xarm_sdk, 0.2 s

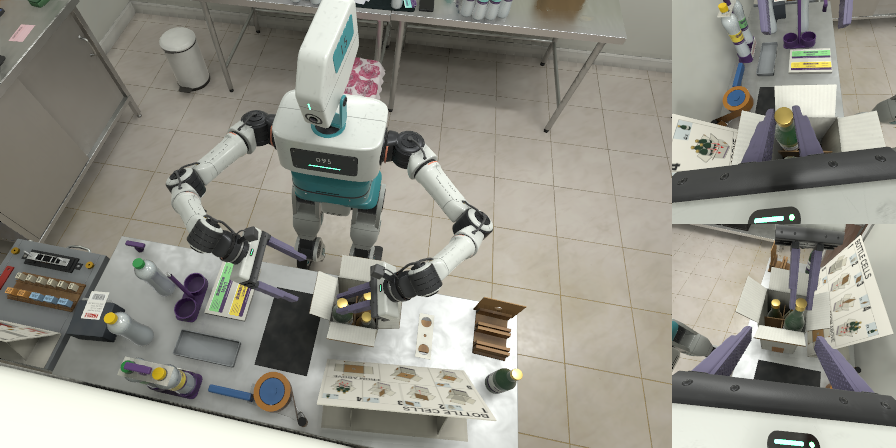R 523 11 350, -4 71 -71, 100 6 0, 101. L 550 136 288, 13 -70 -71, -98 -18 0, 28. Base. Camera 866 207 1315, -47 -12 -88, -20 98 -2
right.set_servo_cartesian([523.4, 10.5, 349.7, 179.9, -45.0, 93.4])
right.set_gripper_position(670)
left.set_servo_cartesian([549.7, 135.8, 288.0, -179.7, -45.1, -80.0])
left.set_gripper_position(183)
base.move(0.0, 0.0, 0.0)

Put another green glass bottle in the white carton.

right.set_servo_cartesian([523.0, 10.4, 349.9, 179.8, -45.0, 93.4])
left.set_servo_cartesian([547.9, 136.6, 245.0, -180.1, -45.1, -79.8])
left.set_gripper_position(118)
